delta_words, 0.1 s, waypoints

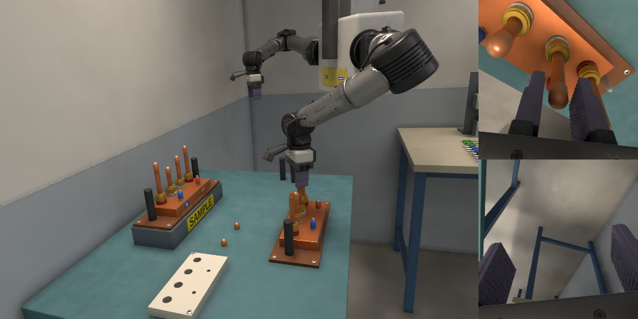R 61 196 1636, 0 100 0, -19 0 98, 94. L 152 372 927, 0 100 0, -19 0 98, 28. Base. Camera 519, -2 30 95, 100 8 0

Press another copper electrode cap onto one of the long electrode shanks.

R right 0 L up 15 tipaway 0 B500500500
